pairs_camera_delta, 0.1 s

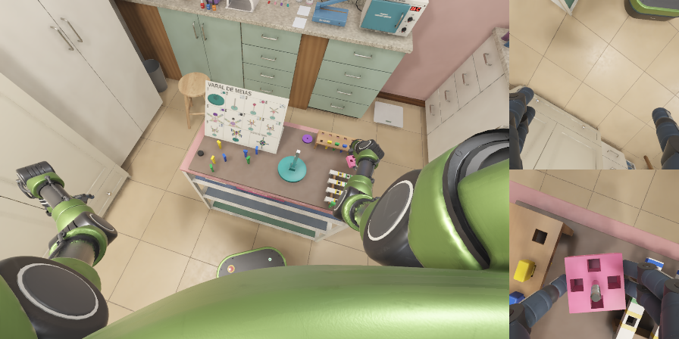R 502 -46 1065, 25 39 89, 15 89 -43, 52, tips 0 -33 145, 12 36 147, -12 35 146. L -668 178 838, 0 44 90, 22 88 -43, 126, tips 0 75 145, 12 -74 147, -12 -74 147. Base. Camera 1021, 0 -44 -90

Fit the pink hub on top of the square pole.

R: position x=-14 y=-1 z=-9 rotation rx=-0.1 ry=-1.3 rz=-2.7 grip=-15 thumb thumb_x=+0 thumb_y=+26 thumb_z=-8 index index_x=+0 index_y=-23 index_z=-5 middle middle_x=+0 middle_y=-23 middle_z=-5 | L: position x=+0 y=+0 z=+0 rotation rx=+0.0 ry=+0.1 rz=+0.0 | base forward=+0 left=+0 turn_left=+0.0
